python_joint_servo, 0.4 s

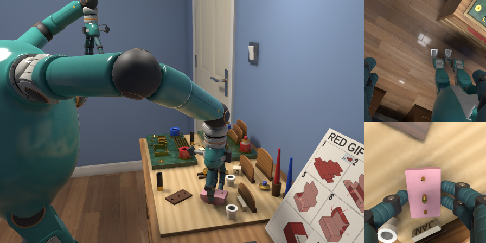R joints 52 96 -71 100 96 -61 -13, 361 -501 44, 0 1 -100, 87 49 1, 41, tips 0 -31 145, 12 28 147, -12 28 147. L joints 97 78 -50 111 -63 112 -27, 358 254 383, 0 -1 -100, 0 -100 1, 126, tips 0 75 145, 12 -74 147, -12 -74 147. Torso joints 485. Base. Camera -181 -1047 507, 59 75 -31, 78 -62 -3
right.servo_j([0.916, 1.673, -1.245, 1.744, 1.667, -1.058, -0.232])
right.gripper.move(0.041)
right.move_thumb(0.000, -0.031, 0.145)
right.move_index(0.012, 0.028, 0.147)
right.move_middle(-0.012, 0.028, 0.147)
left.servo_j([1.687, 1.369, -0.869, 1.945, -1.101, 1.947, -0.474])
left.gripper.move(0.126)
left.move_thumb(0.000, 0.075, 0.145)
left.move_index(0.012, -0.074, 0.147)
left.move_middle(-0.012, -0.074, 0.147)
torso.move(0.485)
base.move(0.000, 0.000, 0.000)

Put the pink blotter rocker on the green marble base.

right.servo_j([0.929, 1.687, -1.232, 1.763, 1.674, -1.082, -0.213])
right.gripper.move(0.025)
right.move_thumb(0.000, -0.018, 0.142)
right.move_index(0.012, 0.019, 0.145)
right.move_middle(-0.012, 0.019, 0.144)
